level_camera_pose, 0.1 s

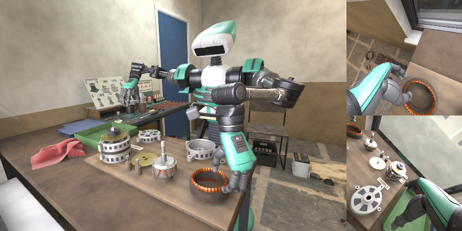R -233 153 909, 0 100 0, -38 0 -92, 96, tips 15 -12 123, 21 106 124, 4 106 125, -13 107 122, -28 104 102. L 116 278 381, -19 89 41, -36 -45 81, 39, tips 15 -20 124, 24 -74 125, 6 -74 125, -9 -41 66, -21 -39 59. Base. Camera 371, -1 25 97, 100 5 0
R442538477500600500462500408096t500500500i500500500m500500500r500500500l500500500 L529569345481589541464455581039t500500500i500500500m500500500r500500500l500500500 B500500500

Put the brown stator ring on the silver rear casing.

L529570345481589541464455582040r500500501
